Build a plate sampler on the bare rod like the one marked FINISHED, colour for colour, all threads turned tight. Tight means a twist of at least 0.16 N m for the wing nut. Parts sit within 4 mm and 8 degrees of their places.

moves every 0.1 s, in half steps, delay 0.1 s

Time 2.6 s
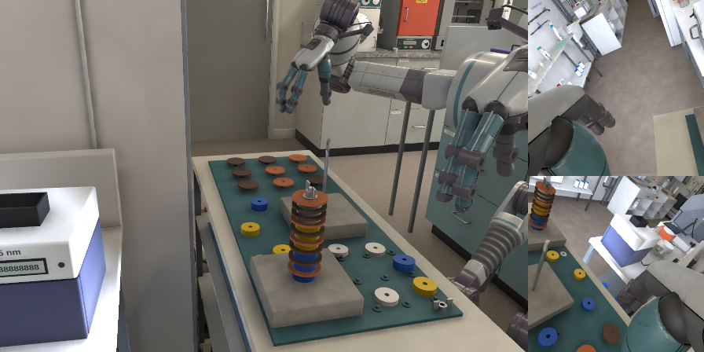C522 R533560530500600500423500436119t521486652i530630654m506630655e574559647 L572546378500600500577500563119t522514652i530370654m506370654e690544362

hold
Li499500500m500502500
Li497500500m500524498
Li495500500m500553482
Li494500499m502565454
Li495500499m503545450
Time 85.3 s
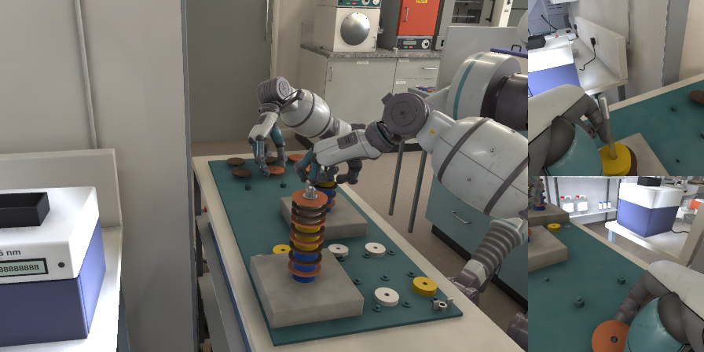C522 R514614551531591471432500427031t521522653i522592655m509555582e595621640 L540592478491590542599504512031t524478634i524408635m508446589e652582383

Lt500498499
R500498500
R500486500 Lt500498499m500500501
R501470498 L500500497
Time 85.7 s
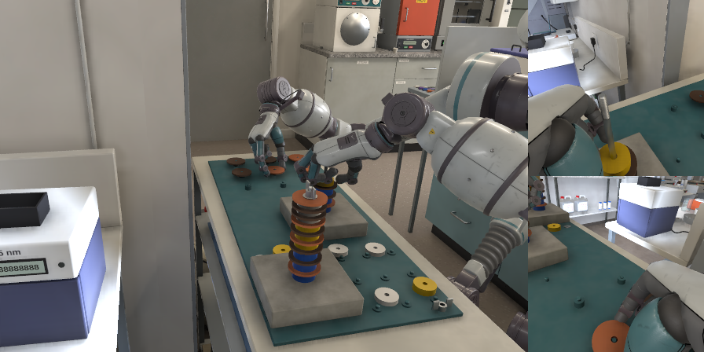C522 R514613551531590471432500427031t521521653i522592655m509555582e595620640 L540593478491590542599504512029t524476633i524408635m508446592e652582383

R501444491 L503494482
R504424481 L505488462
R512416455 L510486436
R520422426 L518492418500502500500t500501500
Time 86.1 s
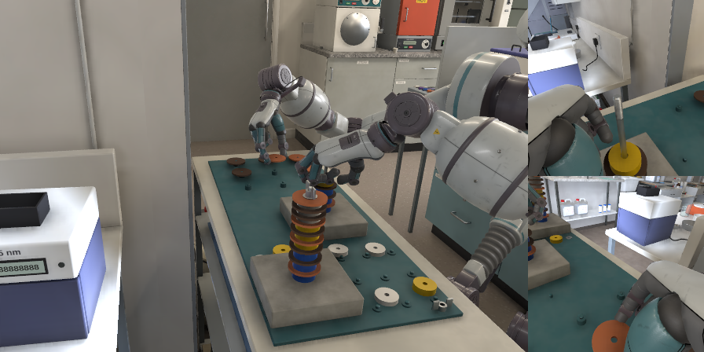C522 R514602548531591471431500427031t521521653i522592655m509555582e591615641 L540591473491590542599504512029t524476633i524408635m508446593e654582382

R524430410 L534504409500510500500e567500459
R525434405 L550516411500518500500e581508457
R525434405 L561522416500522500500e587514459
R523436408 L562524421500522500500e583518465
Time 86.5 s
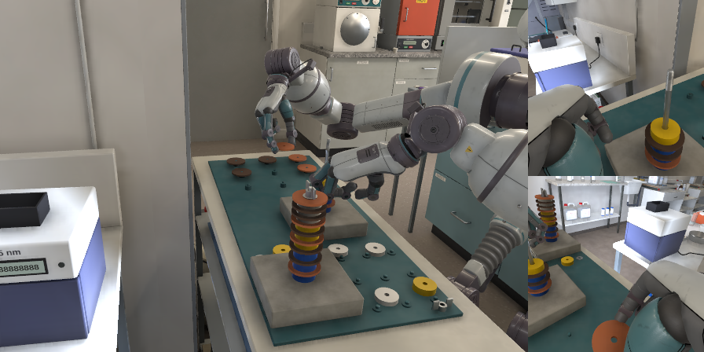C522 R519587530531591472432500427031t521522653i522592655m509555582e580601640 L548593455494591542600504504030t524477633i524408635m508446593e667582374

R521446422e456406496 L554518433501520498500e570514473
R517456434e468416497 L545516446501518498500e554510482
R514460442497500500500e476400503 L539512454501516498500
R510466454 L533510460501514498500
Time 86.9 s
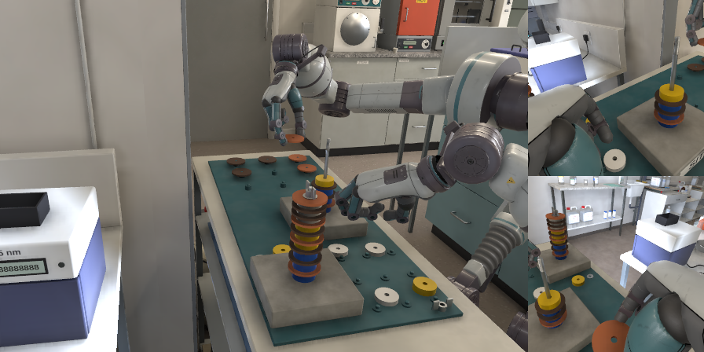C522 R523576513531591472432501427031t521522653i522592655m509555582e570575641 L560596441501590543599504489030t524477633i524408635m508446593e684585367

R508474464e482462487 L528506466498512499500
R506480467e474518467 L521504473498510499500
R505482469e469540457 L519506477500508500500
R506482470e468546451 L519508477501508498500
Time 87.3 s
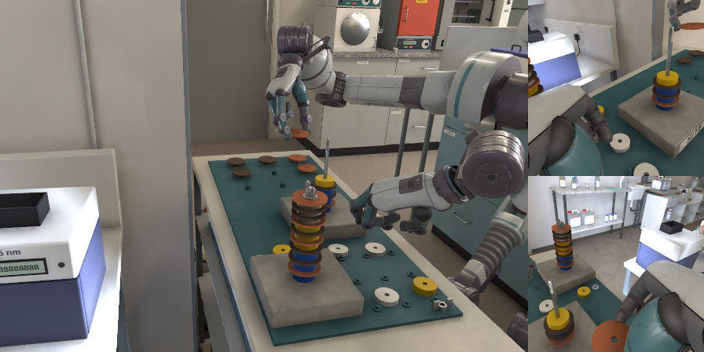C522 R524571507531591471432500427031t521522653i522592655m509555582e567571638 L565597436504591542598504482030t524477633i524408635m508446593e688586366

R506480470e470544449 L520504475500508500500
R510476465e464546436 L525504471500510500500
R514464449e450558401 L538510456501514498500
R520454429e442548384 L550512440501520498500
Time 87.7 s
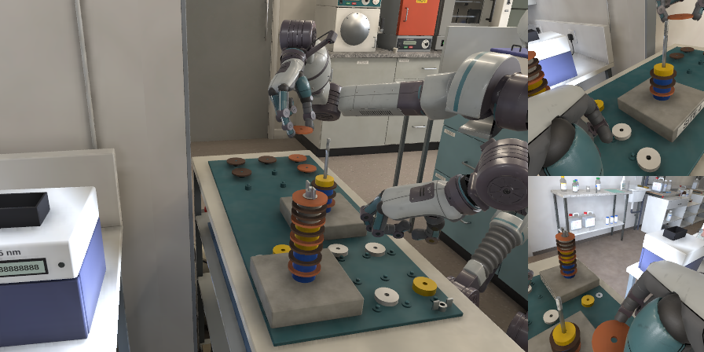C522 R526567500531591471432500427031t521522653i522592655m509555582e560581627 L570599430506591542597504476030t524477633i524408635m508446593e693587365

R529462423 L551518433500522500500
R537480433 L550526440500522500500
R528498461 L538538460500514497500
R509508484 L520544478
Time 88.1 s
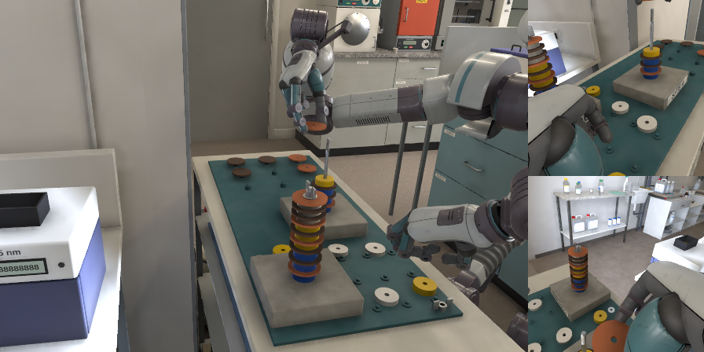C522 R532561486531591471432500427031t522522653i522592655m509555582e550587607 L580603417512591541593505462030t524477633i524408635m508446593e702589364

R498512496 L509538491
R495512497 L502518497
hold
hold
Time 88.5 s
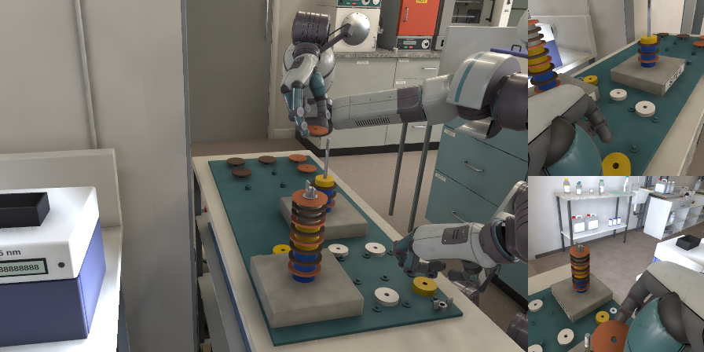C522 R532563484531591471432500427031t522522653i522592655m509555582e550588606 L582609416514590540592503461030t524477633i524408635m508446593e705592364

R500500500
hold
L499502502
R510500492 L493514503
R523500484 L487530505e492508504
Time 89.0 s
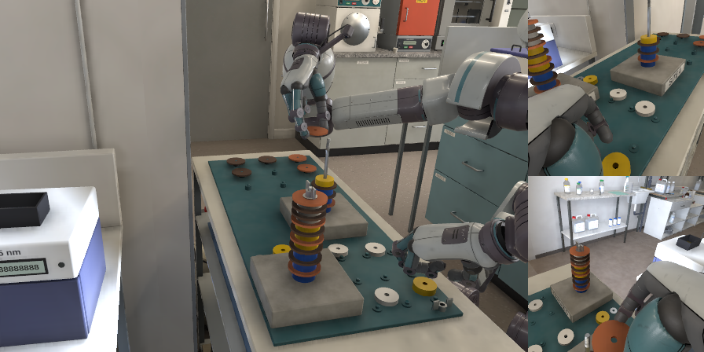C522 R532563484531591471432500427031t522522653i522592655m509555582e550588606 L581609416514591540592503461030t524477633i524408635m508446593e705592364

R530500477 L487538505e494512505
R530498477 L492536504e499512504
R524498483 L498528503
R517498490 L500520500
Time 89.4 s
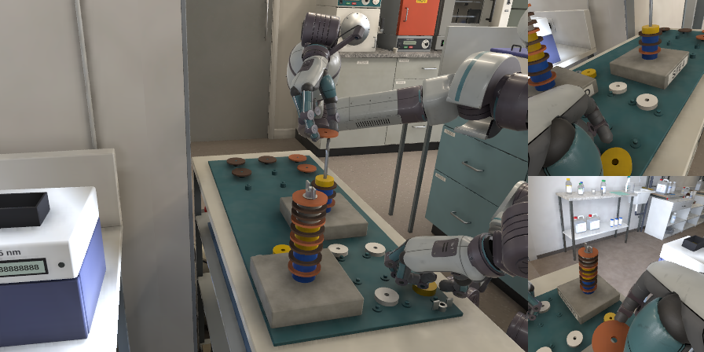C522 R538563480531591471432500427031t522522653i522592655m509555582e549589603 L579616417514590540592503461030t524477633i524408635m508446593e704594365

R506502495 L500510500
R501508496t502507499i500494499m500501499
R498510496
R498508496
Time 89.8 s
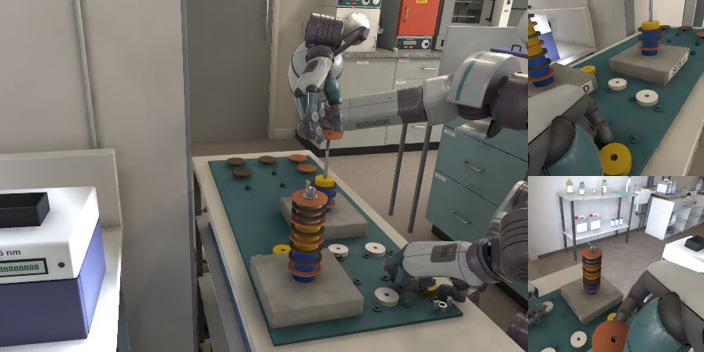C522 R539564479531591471432500427031t522522653i522592655m509555581e548589601 L579618417514590540592503461030t524477633i524408635m508446593e704595365

R498506496 Lt500499501
R498508496
L500502500
Lt501500500
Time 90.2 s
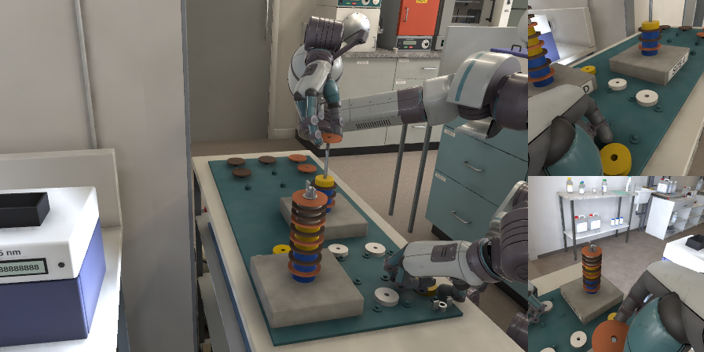C522 R539565478531591471432500427031t523522653i522593655m509556581e548590601 L579618417514591540592503461029t524476634i524408635m508446593e704595365

hold
Rt500506500
Li500501500
R502504501 Lt500496500i501505500
R502508501
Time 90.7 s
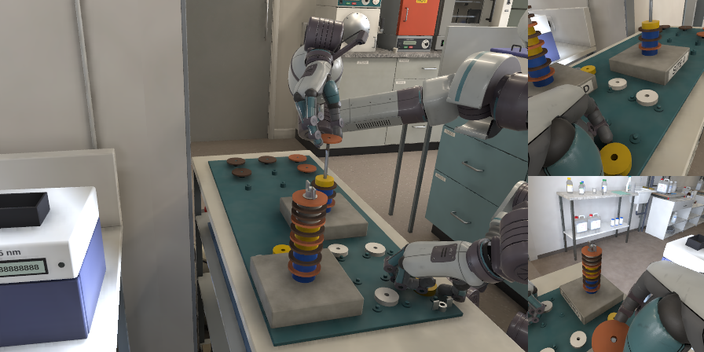C522 R539566478531591471432500427032t523522653i522592654m509556581e549590601 L579618417514591540592503461028t525476633i525409635m508446593e704595365

R500528500 Lt500495500i501505500
R500548500 Lt499496500i500505500
R500568500 Lt499496500i500505500
R499574502 Lt499500499i500501499
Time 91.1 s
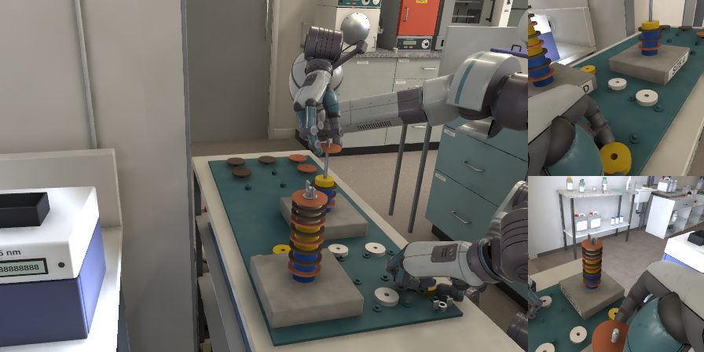C522 R539574478531591471432500427032t522522653i522592654m509556581e551594605 L579618417514591540592503461022t525472634i525415636m508446593e704595365

R498572499 Lt500498499i501502499m500500497
R500560500 Li500502499m500501496
R500544500 Lt500496499i500503499m500500496
R500528500t500505499 Lm500500496
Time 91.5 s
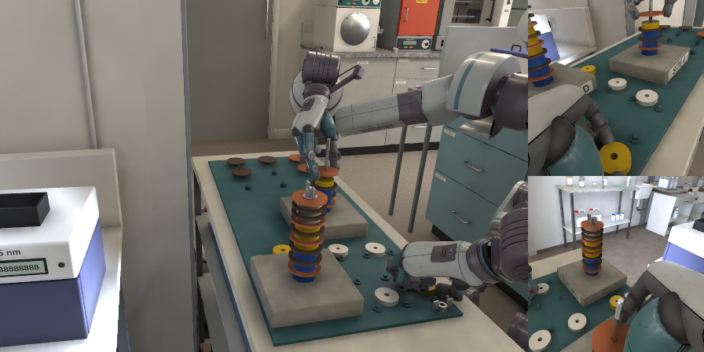C522 R539586478531591471432500427032t522522653i522592654m509556581e555597610 L579618417514591540592503461021t525472633i525415635m508446590e704595365

R500514500t500502500i500498500 Lm500500496
Rt500499500i500501500 Lt499499500m500500496
Lm500499498
Ri500501500
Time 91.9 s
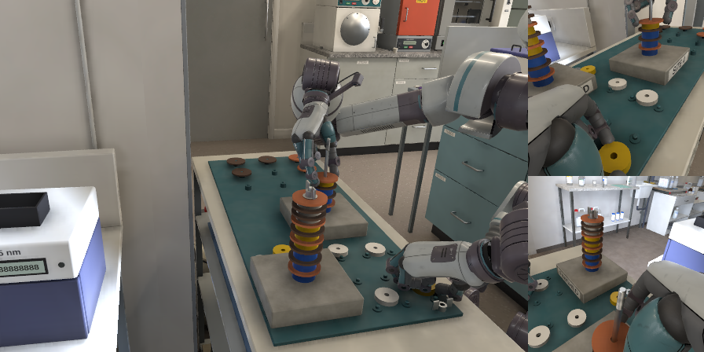C522 R539588478531591471432500427034t522520653i521594655m509556581e556598611 L579618417514590540592503461020t525471633i525414635m508446585e704595365

Rt500499500i500501500
Rt500497500i500502500
Rt500494500i500506500m500499502
Ri500507500m500499506
Ri500505500m500500507
Rt499499500m500500507
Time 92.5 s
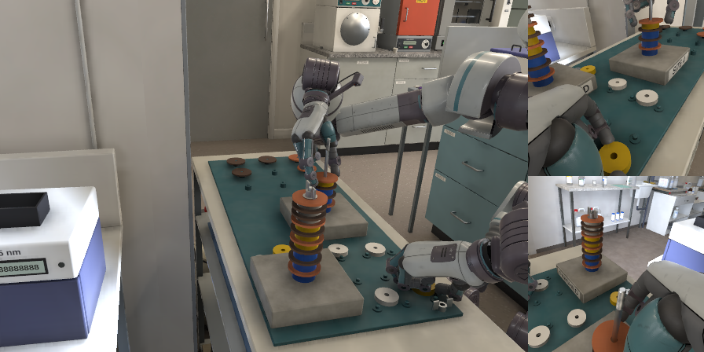C522 R539588478531591471432500427041t522515653i521600655m509555584e556598611 L579618417514591540592503461021t525471633i525414635m508445584e704595365

Rm500500506
hold
hold
hold
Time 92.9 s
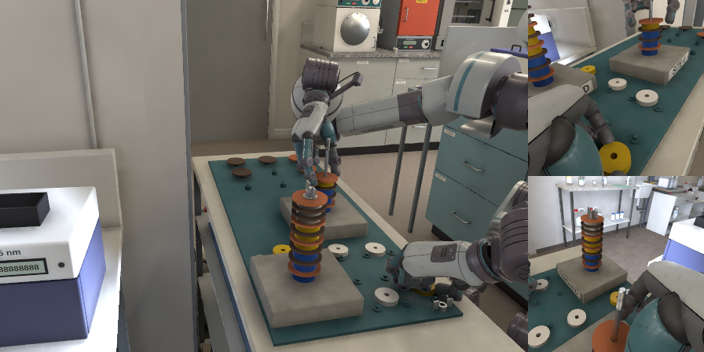C522 R539588478531591471432500427043t521514653i521602655m509555592e556598611 L579618417514591540592503461021t525471633i525414635m508445584e704595365

L500496500
R497500500 L500490500
R489496509 L500480500
R475490522 L500470500
R456486542 L493448510
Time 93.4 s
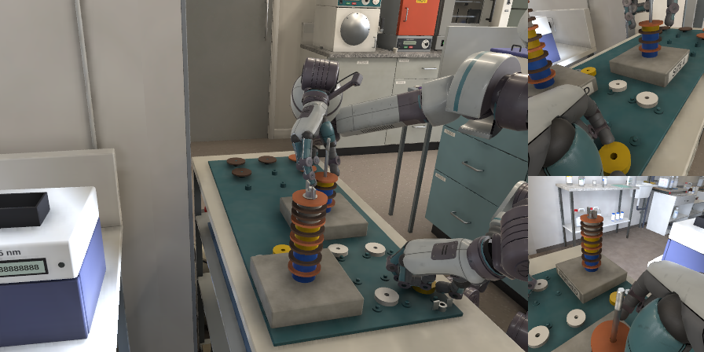C522 R537588479531591471432500427043t521514653i521602655m509555592e557597613 L579616417514591540592503462021t524471633i525414635m508445584e704594365

R439488562 L483428520
R433498578 L468422539499492502500e459462496
R435508586 L457434555500482500500
R439516591m499500501 L446442570500476500500
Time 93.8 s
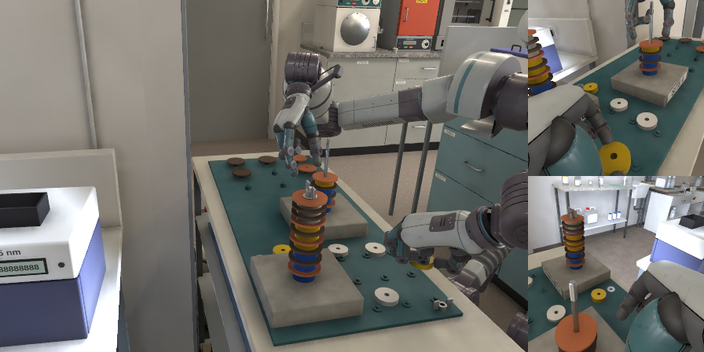C522 R527586490531591471432500427043t521514653i521602655m509555592e560593621 L576604420513591540593503463021t524471633i525414635m508445584e699589364

R440516592 L440442575500474500500
R440520592e539480556 L438438579499474502500
R440520592e535498541 L438438579499474502500
R440520592 L441436578502474501500t501498499e428454516
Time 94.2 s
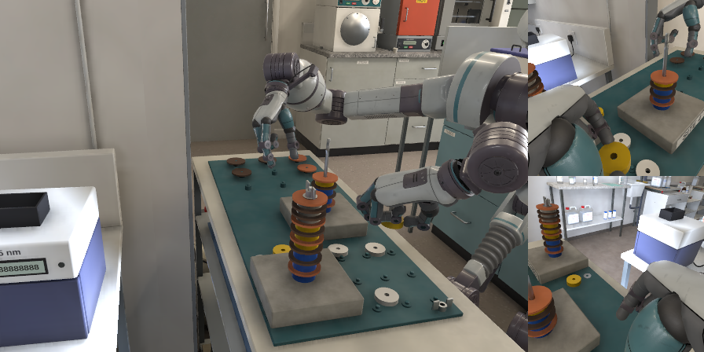C522 R515589509531591471432499427043t521514653i521602655m508555593e568587635 L564592435506591542598503480021t524471633i525414635m508445584e686583366

R440518592 L443430575502476501500i501504499m500500499
R443518592 L445422571499478502500m500500498
R443518592 L448422571499478502500t500498499m500500497
R441524591 L452422569499476502500
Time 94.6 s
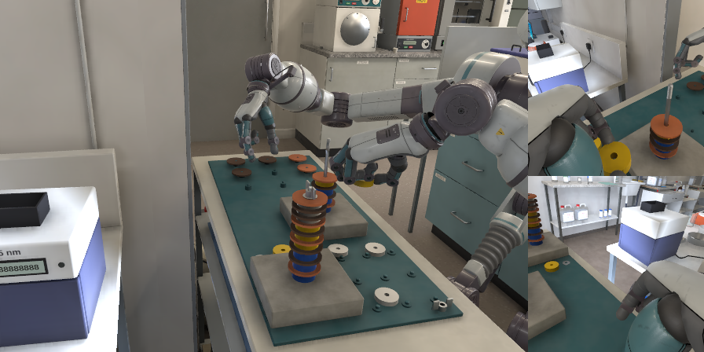C522 R502594530531590470432499427043t521514653i521602655m508555593e575593640 L551575453498591542600503499021t525471633i526414635m508445583e667570372

R444530588 L456426567499476502500e434438532
R458542563 L466446566499484502500e440448534
R478552536 L474474565e452470530
R492542511 L483498545
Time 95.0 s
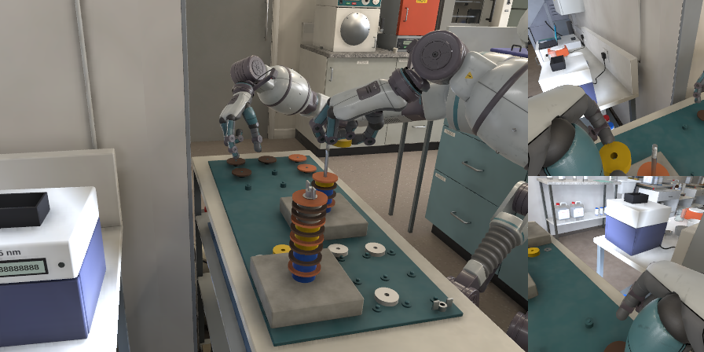C522 R492599545531590470432499427043t521514653i521602655m508555593e577596640 L543563465492591541599503512021t525471633i526414635m508445581e657561377

L489508516i500504499
L493510500t500499499i500503499m500500501
L497510498502500501500m500500502
L497506500m500500503
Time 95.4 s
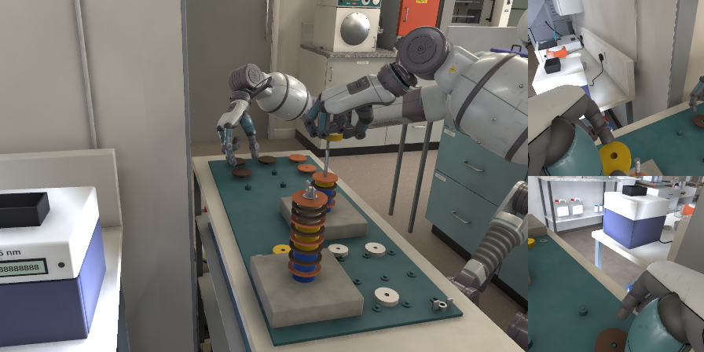C522 R491605547531591471432500427043t521514653i521602655m508555593e578599640 L541564470492591541599503512021t525471633i525414635m508445581e652560380

hold
hold
R500500500
R500502500
R493514495 L501500508
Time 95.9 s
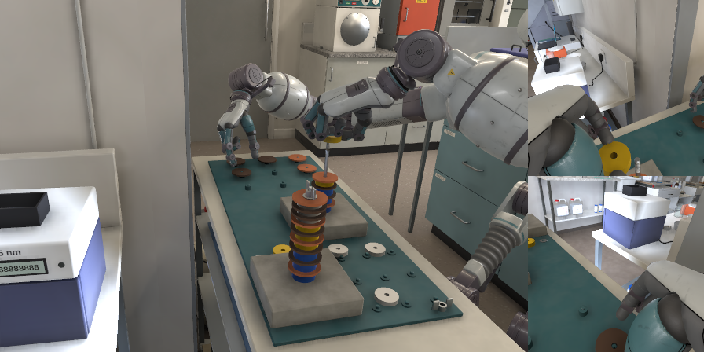C522 R491605547531591471432500427043t521514653i521602655m508555593e578598640 L540565471492591542599504512021t525471633i525414635m508445584e652561380

R488530489 L504498522
R486540488 L504498532
R493540493 L503498534500500503500
R498530496 L503498524
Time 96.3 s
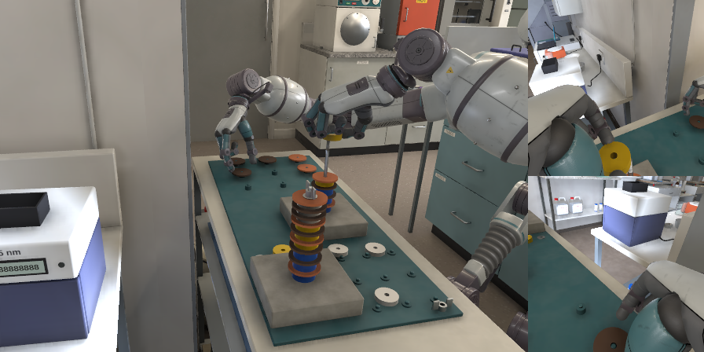C522 R490610545531591471432500427043t521514653i521602655m508555593e578600639 L541564474492591542599504512021t525471633i525414635m508445584e651561381

R501520498 L502498514
L499502504
R500504500 L496508502
L494510501
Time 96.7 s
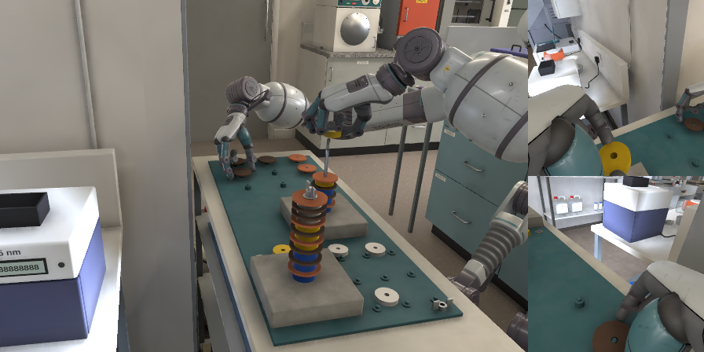C522 R489614545531591471432500427043t521514653i521602655m508555593e579602639 L541564478490590542599505512021t525471633i525414635m508445584e649561382

L494508501
L496508502
L497510500
L499508502
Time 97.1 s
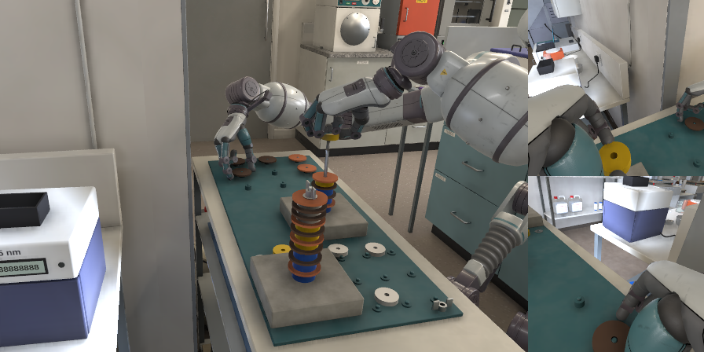C522 R489614545531591471432500427043t521514653i521602655m508555593e579602639 L540566478490590542599505512021t525471633i525414635m508445584e649562383

hold
hold
Lt499500500m500500501
Rt500501500i500499500
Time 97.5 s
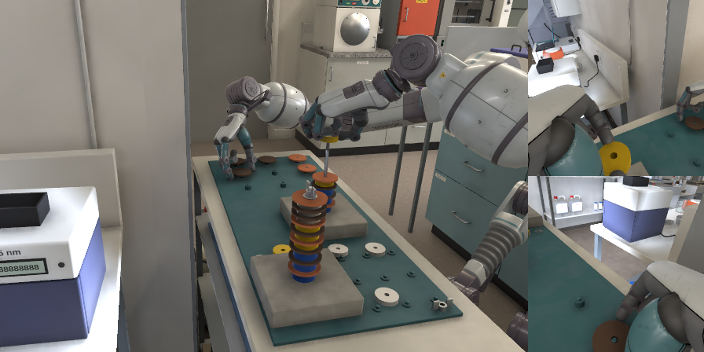C522 R489614545531591471432500427043t521514653i521602655m508555593e579602639 L540567478490590542599505512021t525471633i525414635m508445584e649563383

Rt500504500i500495500 L500504500
Rt500505500 L500508500
Ri500495500 L500526500e505508496
Rt500504500i500495500 L500546500
